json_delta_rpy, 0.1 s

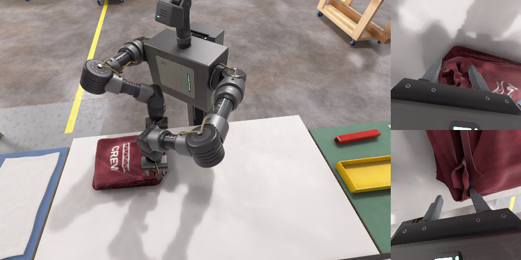R 304 -35 83, 7 -11 -99, 66 -74 13, 64. L 483 108 84, 7 -10 -99, 66 -74 12, 64. Base. Camera 718 523 956, -50 -36 -79, -56 83 -3

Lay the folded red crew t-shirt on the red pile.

{"right": {"position": {"x": 0.2, "y": 0.0, "z": 1.4}}, "left": {"position": {"x": 0.2, "y": 0.0, "z": 2.0}}}
